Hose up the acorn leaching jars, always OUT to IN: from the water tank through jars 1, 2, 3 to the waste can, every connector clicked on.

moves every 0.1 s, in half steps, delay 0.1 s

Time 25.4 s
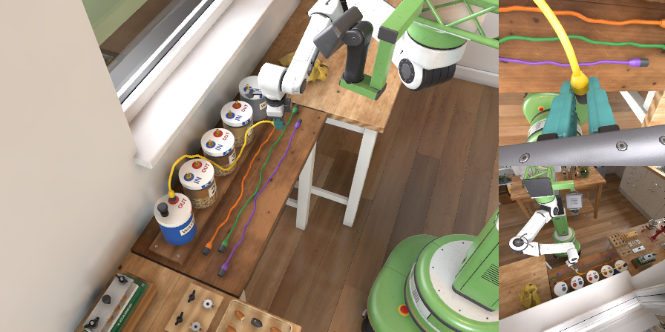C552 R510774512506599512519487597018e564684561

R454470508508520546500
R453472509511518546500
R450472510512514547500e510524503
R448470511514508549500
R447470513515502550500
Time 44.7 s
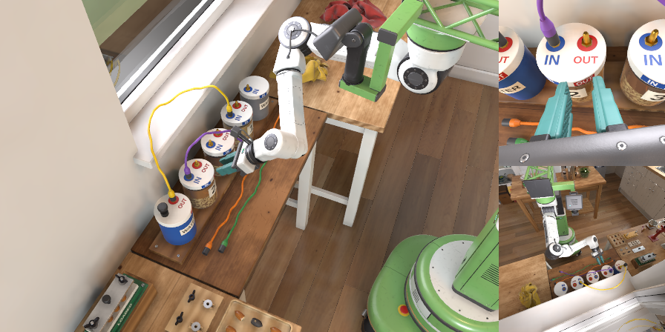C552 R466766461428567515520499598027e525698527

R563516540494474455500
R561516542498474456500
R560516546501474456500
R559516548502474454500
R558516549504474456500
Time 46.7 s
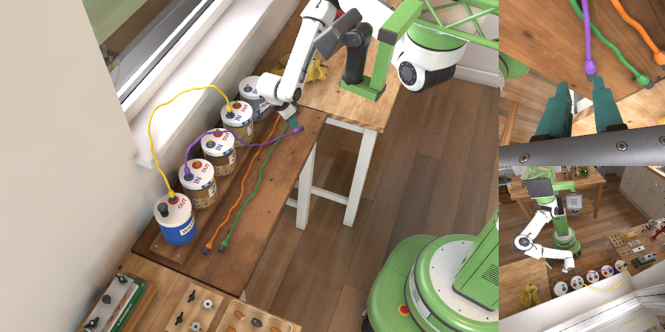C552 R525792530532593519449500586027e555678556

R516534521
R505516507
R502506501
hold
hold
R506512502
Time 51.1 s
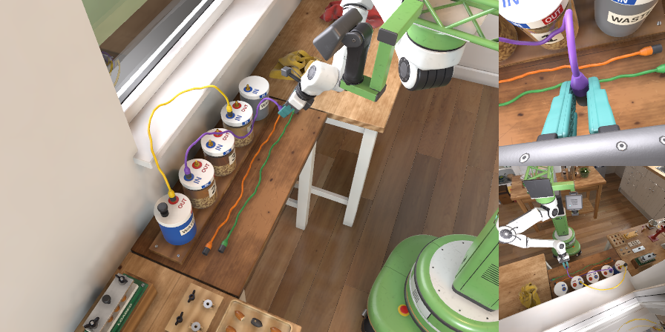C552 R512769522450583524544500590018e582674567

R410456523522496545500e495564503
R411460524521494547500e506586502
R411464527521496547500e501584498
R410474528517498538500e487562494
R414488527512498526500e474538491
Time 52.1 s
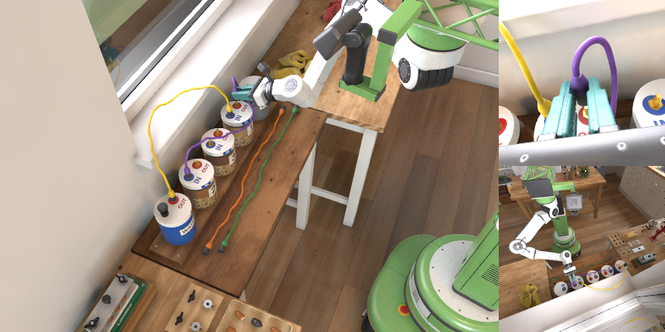C552 R474758534416538538542501591018e577700565

hold
hold
hold
hold
hold
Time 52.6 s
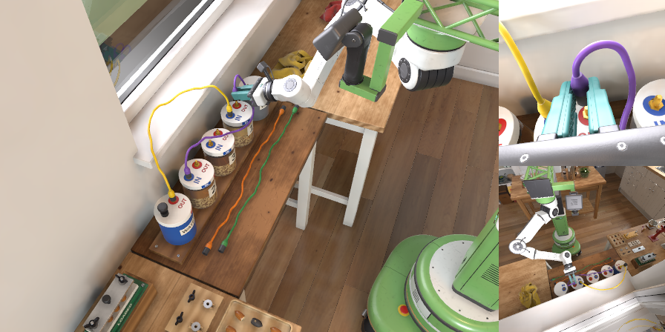C552 R474758534416538538542501591018e577699565

hold
hold
hold
R502508501502500504500
R503518500503500505500
R501522498502500504500e504532495
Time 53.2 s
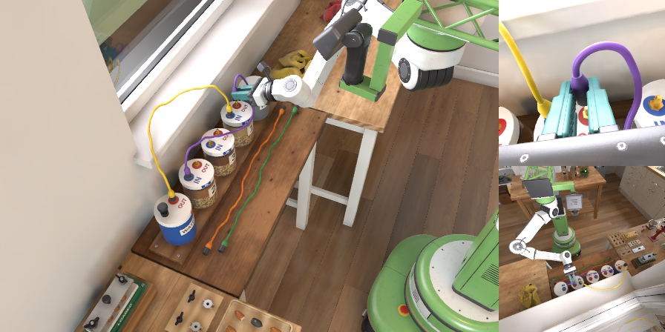C552 R474759534415537538542501591018e577700565

R500518497e511536496
R500516500e514536496
R502516501e515532497
R500516500
R500518500
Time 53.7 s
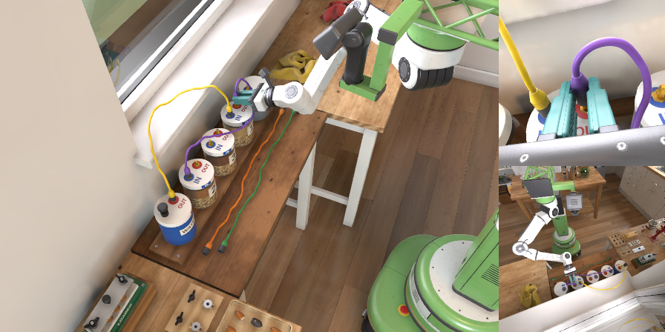C552 R474764534415535539542501591018e580709564

R500522500
R502526501
R500526500
R500530500
R500532500
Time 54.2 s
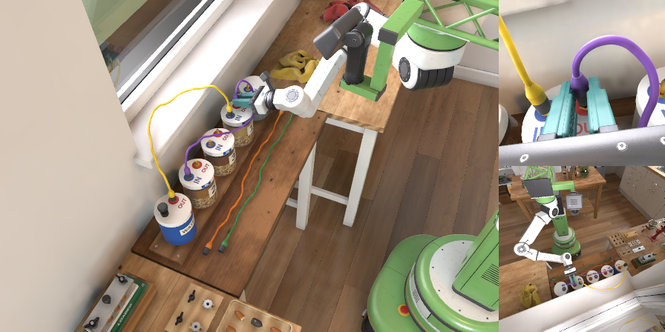C552 R474766534414533539541501591018e580713564

R502534501
hold
R500528500
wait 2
R500512500
R500498500
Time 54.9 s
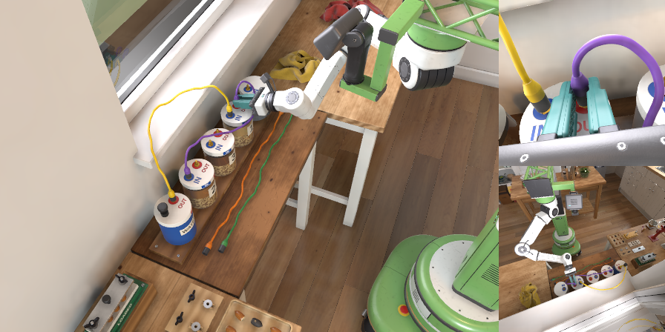C552 R474767534414532539542501591018e580714563

R500496500
hold
hold
R500494500500500500510
hold
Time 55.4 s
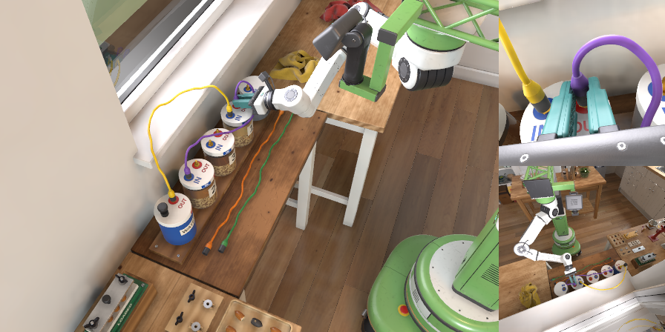C552 R474767534415536539542501591018e580712564

hold
R503496500
hold
hold
R511496493
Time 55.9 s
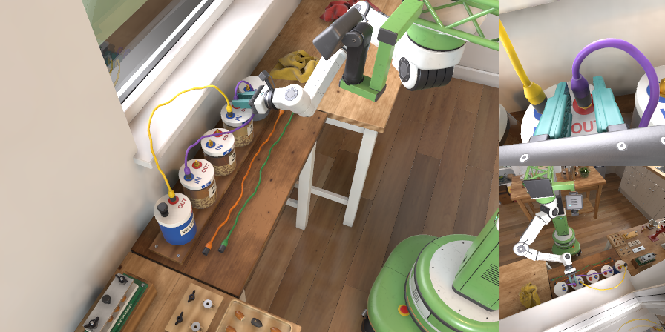C552 R474766534415536539542501591028e580711564

R528490482
R541486459498502499500
R541488424495504490500
R528496400490506481500
R511508391483510470500
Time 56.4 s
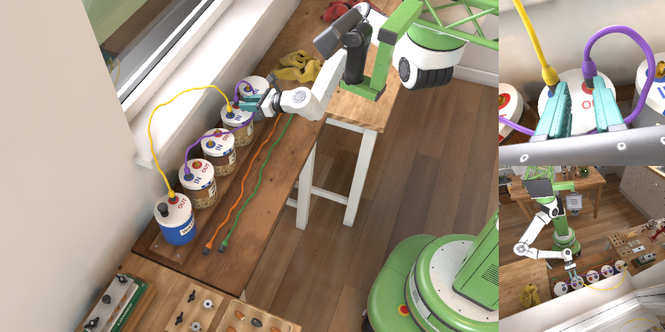C552 R481764525416539539543501590028e580713564

R497518392480512465500
R492522393477512462500
R489524393474512462500
R484524392473512461500e414528432
R482526395472514463500
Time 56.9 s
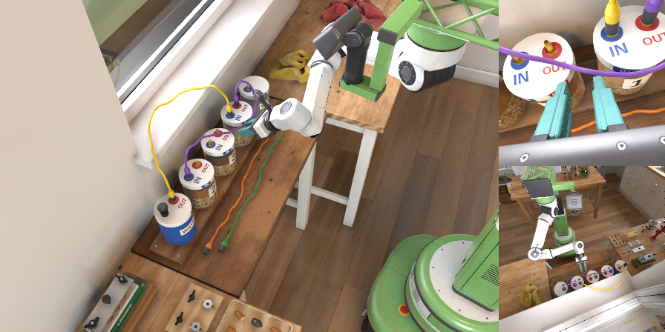C552 R481768497437568536552503585028e558722551

R481526399473518464500
R481524405472524468500
R480522409472530471500e443524419
R482522416472534474500e446502430
R484522420473538479500e454498437
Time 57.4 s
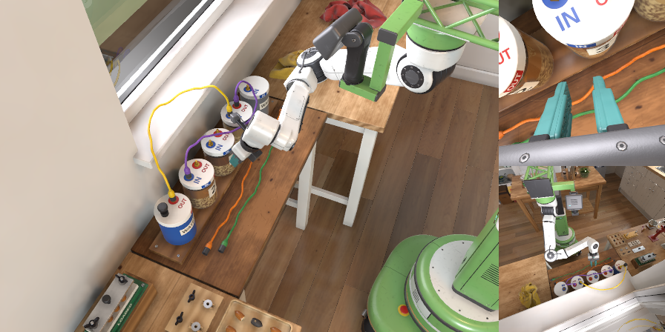C552 R475775471467591524569506572028e539729530

R481518426472540484500
R482518429473542485500
R481518433474542488500
R482518435474542491500
R480518438471544494500
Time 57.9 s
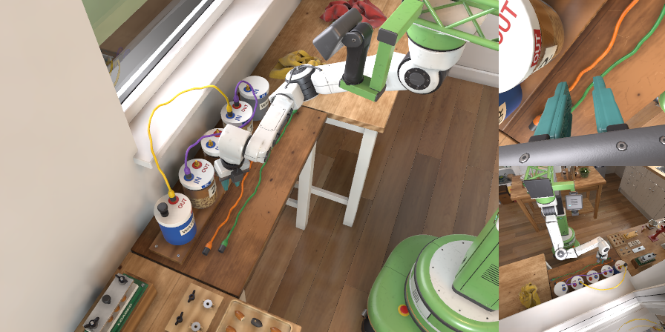C552 R470780451489599508591507540028e530733513

R477516438471544497500
R477518438473544498500
R477518438473544501500
R474520438473544504500
R472522437471544507500
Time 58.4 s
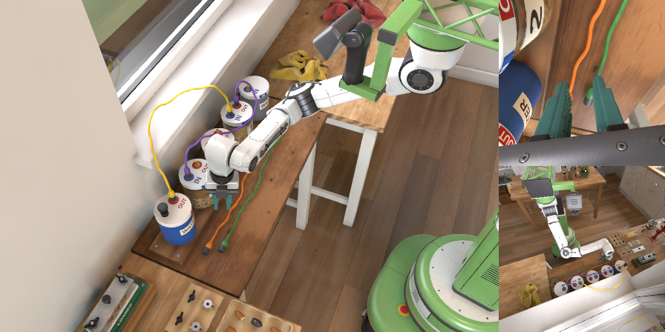C552 R464785435491599486600509499028e530740502

R469530434474540509500
R468538433477536509500
R471542441484526507500
R478540461490514505500
R487528481
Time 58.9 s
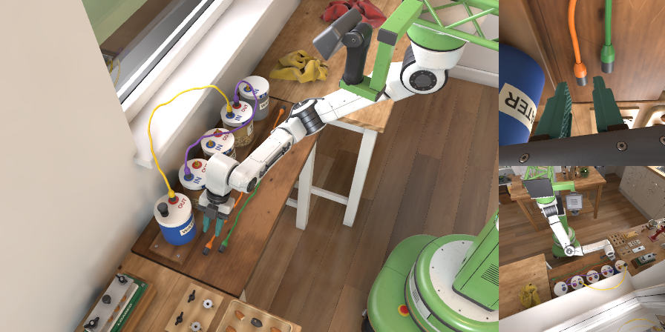C552 R456794418478593470593510463028e533748491

R495512493
R498502499
hold
hold
R495512496
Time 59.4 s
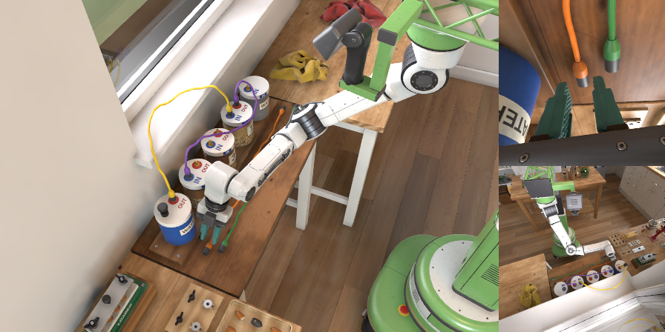C552 R454798415477592469592510461028e533749489

R491524492
R489534488
R489538485
R492534488
R494522492
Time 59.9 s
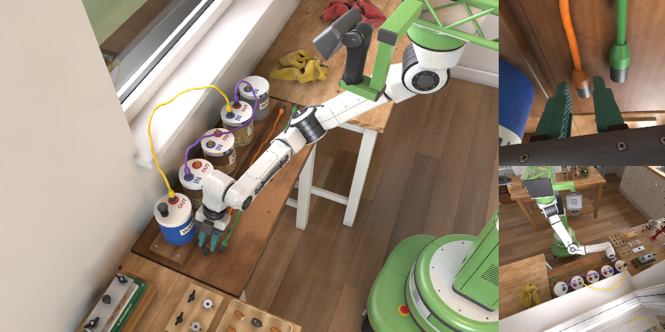C552 R452806413477592469592510462028e533748485

R497510497
hold
R500500500
R500500500500502500472
hold
hold
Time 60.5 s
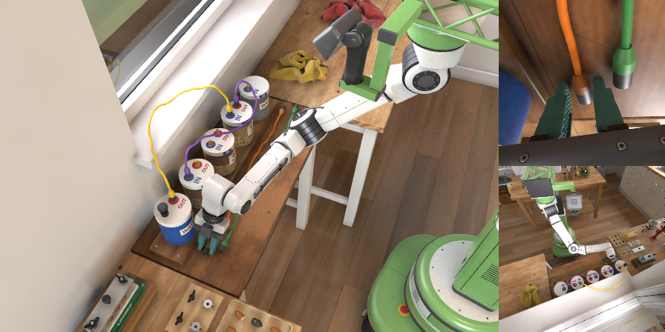C552 R451808412476592470592511461028e532749483

hold
hold
hold
hold
hold
R506476500502498501500
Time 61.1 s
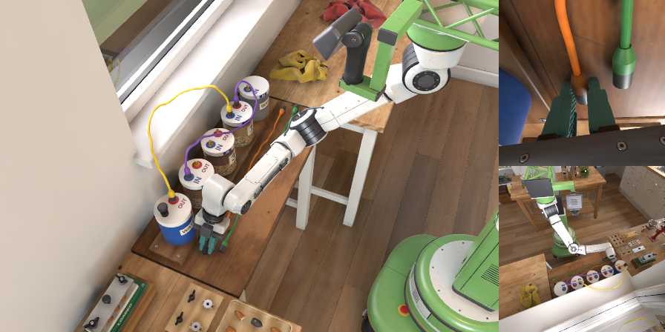C552 R451808412476592470591511461018e532749482

R511454502503494500500
R518442507511482496500
R522446514521468491500
R523452519526460491500
R520460523528456492500
